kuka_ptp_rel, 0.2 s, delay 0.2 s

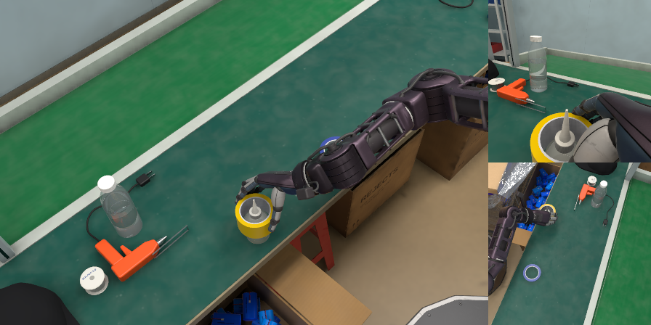R joints 42 48 -53 111 17 -68 110, 572 -176 83, 43 42 -80, 75 -66 5, 71, tips 12 -2 105, 17 81 105, 3 81 106, -11 77 102, -23 79 90. Torso joints 572. Camera 498 317 923, 10 -59 -80, -99 -6 -8

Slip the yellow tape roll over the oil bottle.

PTP_REL {A1 -1.30, A2 -0.68, A3 -0.72, A4 -1.83, A5 -2.00, A6 2.01, A7 0.98}
GRIP(55.4)
